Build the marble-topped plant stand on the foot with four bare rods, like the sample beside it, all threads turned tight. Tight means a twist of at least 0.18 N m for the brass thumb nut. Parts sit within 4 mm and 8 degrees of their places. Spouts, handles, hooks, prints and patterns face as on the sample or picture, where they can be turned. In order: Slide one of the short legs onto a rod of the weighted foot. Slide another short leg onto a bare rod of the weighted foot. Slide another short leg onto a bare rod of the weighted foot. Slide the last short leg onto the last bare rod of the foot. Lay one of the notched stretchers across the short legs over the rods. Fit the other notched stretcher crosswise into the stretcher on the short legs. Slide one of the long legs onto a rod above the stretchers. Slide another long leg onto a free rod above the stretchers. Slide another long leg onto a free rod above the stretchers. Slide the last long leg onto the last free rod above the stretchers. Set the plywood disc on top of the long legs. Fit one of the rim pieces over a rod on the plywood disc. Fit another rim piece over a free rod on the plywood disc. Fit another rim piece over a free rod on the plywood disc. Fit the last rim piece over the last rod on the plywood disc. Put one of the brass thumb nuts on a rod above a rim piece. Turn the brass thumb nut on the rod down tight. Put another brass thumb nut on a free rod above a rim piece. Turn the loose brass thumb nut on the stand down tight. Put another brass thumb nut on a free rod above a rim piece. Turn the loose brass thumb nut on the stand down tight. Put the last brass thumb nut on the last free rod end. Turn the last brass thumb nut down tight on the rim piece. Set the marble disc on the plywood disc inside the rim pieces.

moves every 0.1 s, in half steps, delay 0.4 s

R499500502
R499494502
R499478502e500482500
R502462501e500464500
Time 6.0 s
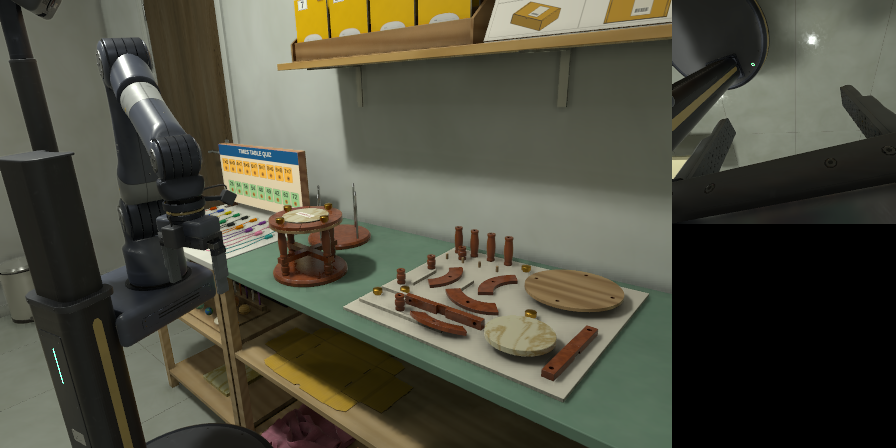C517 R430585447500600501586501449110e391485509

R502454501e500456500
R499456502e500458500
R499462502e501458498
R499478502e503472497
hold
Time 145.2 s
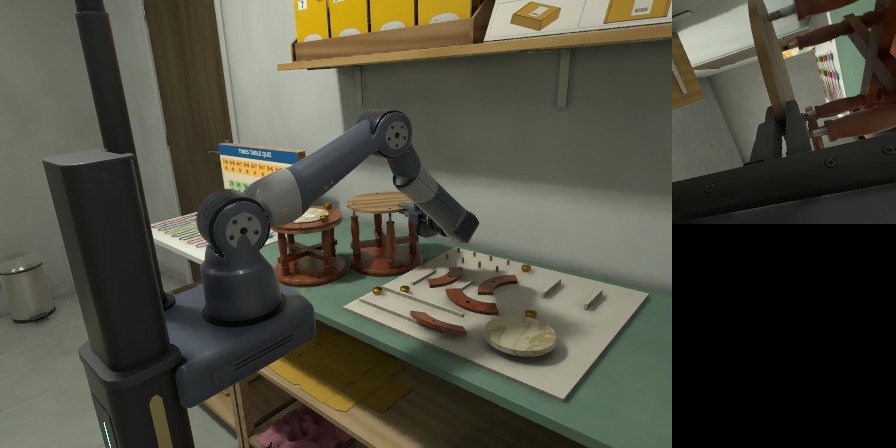C517 R538594579447499585499600500007e522530502

R498510499
R498510499
R499508497
R499508497
R499508497
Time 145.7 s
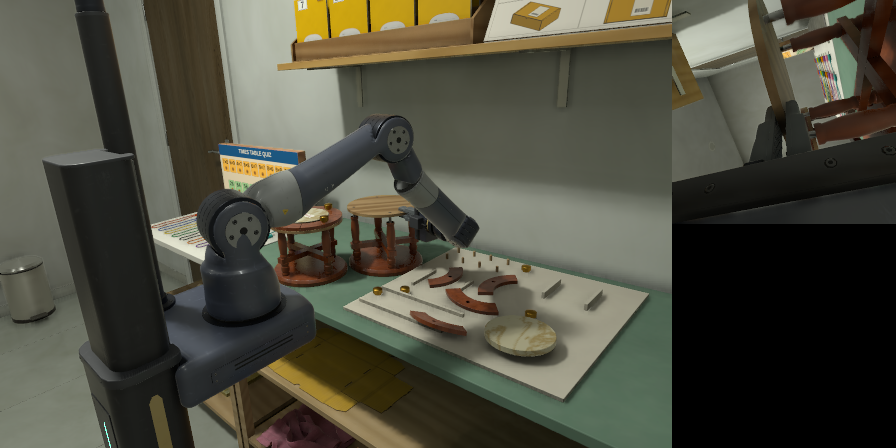C517 R538597580447499585499600500007e522533502

R498508499
R498508499
R498506499
hold
hold
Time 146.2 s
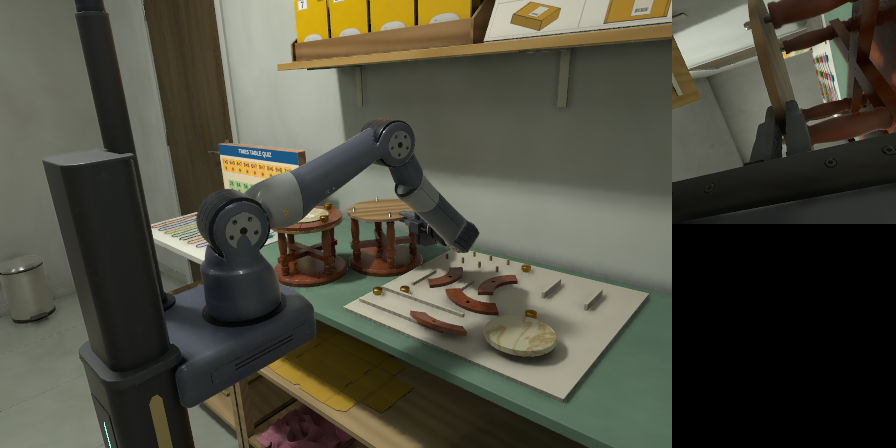C517 R538600579447499585499600500007e523535503

hold
hold
hold
R500496496
hold
hold
R499498497500500500515
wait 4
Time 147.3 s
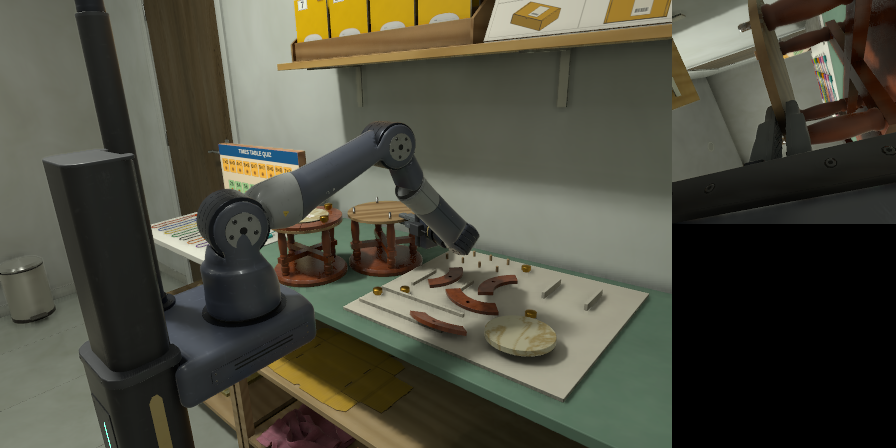C517 R539601579447500585499600500007e523535503

hold
R507498483
R517500466
R534502446498502496500
R546504432493502492532
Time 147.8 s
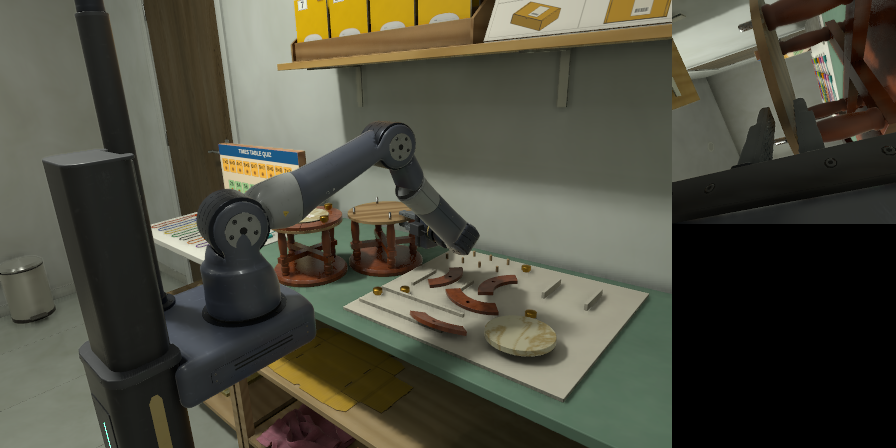C517 R539601579447500585499600500022e523536503

R554512434480506479500
R557524445469510466500
R557528454463512460500
R555530460461512459500
R554528462461512456500
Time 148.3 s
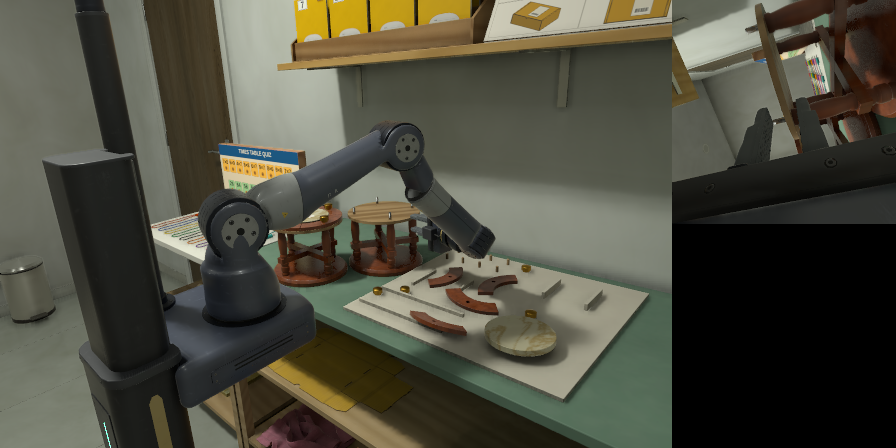C517 R549603565450510586507600493036e527533493

R553528464461512456500
R553528464460512458500
R553530464460512458500
R552528466461512459500
R552528466461514459500
